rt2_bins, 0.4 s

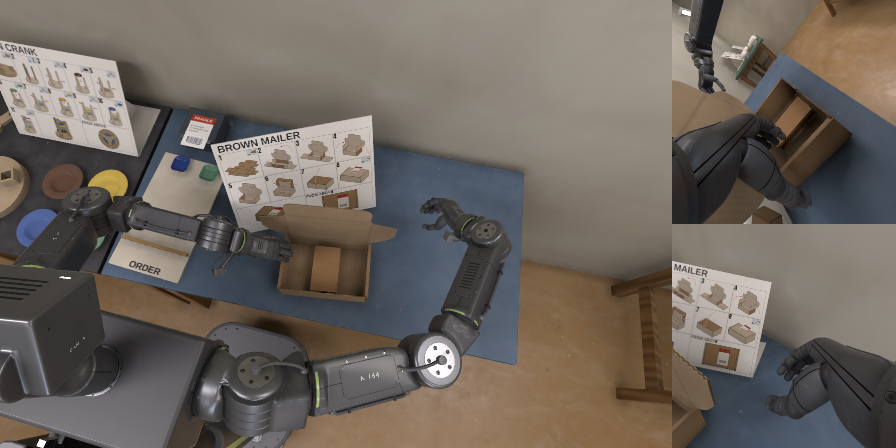R 548 -461 191, -7 50 -86, 97 25 7, 28, tips 13 19 104, 18 60 105, 4 60 105, -10 60 103, -23 62 92. L 370 -95 116, 16 1 -99, -13 99 -1, 73, tips 13 3 104, 18 -81 105, 3 -83 105, -10 -83 102, -23 -81 89. Base. Camera 133 -323 1098, 35 8 -93, 25 -97 1

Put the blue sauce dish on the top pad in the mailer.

0 128 128 128 128 128 128 165 128 128 128 128 128 128 128 128 128 128 128 128 128 128 128 131 219 125 129 122 124 25 128 128 128 128 128 128 128 128 128 128 128 128 128 128 128 128 128 128
